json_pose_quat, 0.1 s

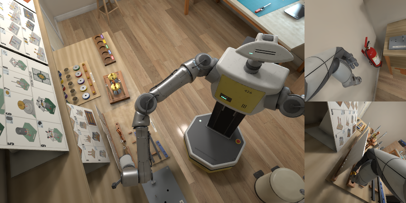R 725 -321 934, -2 1 -100, -53 -85 0, 3, tips 16 36 134, 17 63 135, 7 48 70, -11 45 62. L 427 361 1255, 0 0 -100, -96 -27 0, 35, tips 14 -25 134, 26 -77 136, 7 -77 135, -11 -43 71. Base. Camera 799 19 2061, -38 -36 -85, -57 81 -8
{"right": {"position": [0.725, -0.321, 0.934], "rotation": [0.003, -0.962, 0.274, 0.009], "gripper": 0.003, "thumb": [0.016, 0.036, 0.134], "index": [0.017, 0.063, 0.135], "middle": [0.007, 0.048, 0.070], "ring": [-0.011, 0.045, 0.062]}, "left": {"position": [0.427, 0.361, 1.255], "rotation": [0.001, 0.795, -0.606, 0.002], "gripper": 0.035, "thumb": [0.014, -0.025, 0.134], "index": [0.026, -0.077, 0.136], "middle": [0.007, -0.077, 0.135], "ring": [-0.011, -0.043, 0.071]}, "base": [0.000, 0.000, 0.000]}

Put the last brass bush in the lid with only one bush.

{"right": {"position": [0.724, -0.320, 0.986], "rotation": [0.003, -0.962, 0.274, 0.010], "gripper": 0.000, "thumb": [0.017, 0.043, 0.132], "index": [0.018, 0.056, 0.133], "middle": [0.007, 0.048, 0.071], "ring": [-0.011, 0.045, 0.063]}, "left": {"position": [0.426, 0.362, 1.255], "rotation": [0.000, 0.795, -0.606, 0.002], "index": [0.026, -0.076, 0.136]}}
